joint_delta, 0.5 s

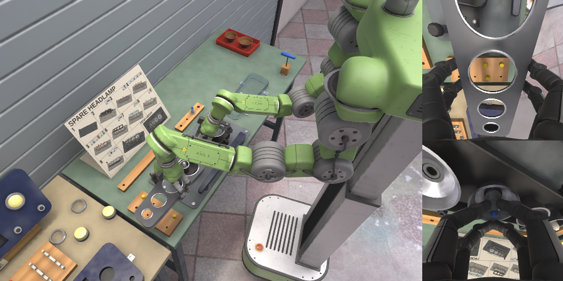R joints -29 -6 31 81 144 102 76, 513 18 73, 36 11 -93, -20 98 3, 5, tips 18 -8 145, 18 12 145, -18 6 146, -18 -4 146. L joints 13 -10 74 43 51 -137 24, 513 297 159, 0 0 -100, -97 26 0, 91, tips 19 54 147, 18 -53 147, -18 -51 147, -18 52 146. Torso joints 821. Base. Camera 215 751 1094, 20 -58 -79, -94 -33 0

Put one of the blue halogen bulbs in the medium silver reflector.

R499501497498503494503495t500515493i500478490m500478488r500522487 L500501499499500500500485t500468497i498548492m498545491r498457492 B500500500
